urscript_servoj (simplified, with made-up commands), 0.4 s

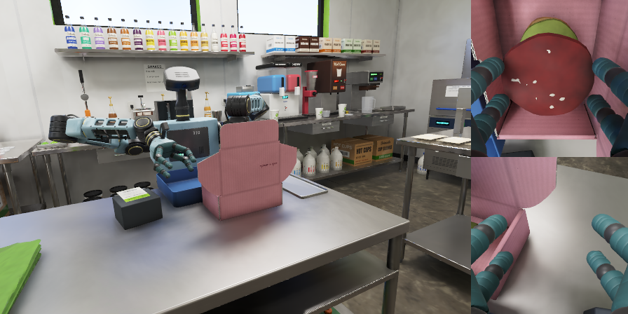R joints 138 65 -122 134 -122 48 -23, 522 -153 165, 83 29 -47, 33 -94 0, 70, tips 19 -43 131, 19 43 131, -19 43 131, -19 -43 131. L joints 120 7 -113 58 -55 91 44, 548 47 119, 0 0 -100, 100 -1 0, 72, tips 19 43 131, 19 -45 131, -19 -46 131, -19 44 131. Torso joints 569. Base. Camera 1343 -354 390, -88 42 -24, 44 90 -5
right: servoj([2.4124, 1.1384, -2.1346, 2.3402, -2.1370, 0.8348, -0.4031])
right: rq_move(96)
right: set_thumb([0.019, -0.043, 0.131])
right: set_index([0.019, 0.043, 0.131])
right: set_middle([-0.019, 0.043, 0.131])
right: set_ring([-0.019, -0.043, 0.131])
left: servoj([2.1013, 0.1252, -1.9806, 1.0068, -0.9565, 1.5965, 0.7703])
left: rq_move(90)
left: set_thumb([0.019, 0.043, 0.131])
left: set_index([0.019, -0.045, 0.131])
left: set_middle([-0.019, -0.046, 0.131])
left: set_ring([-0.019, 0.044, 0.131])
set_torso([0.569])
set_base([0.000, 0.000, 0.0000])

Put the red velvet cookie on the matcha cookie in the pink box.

left: servoj([2.0386, 0.1621, -2.0124, 1.1130, -1.0006, 1.4837, 0.8119])
left: rq_move(124)
left: set_thumb([0.018, 0.037, 0.131])
left: set_index([0.019, -0.037, 0.131])
left: set_middle([-0.019, -0.036, 0.131])
left: set_ring([-0.019, 0.036, 0.131])
set_base([0.000, 0.000, 0.0002])
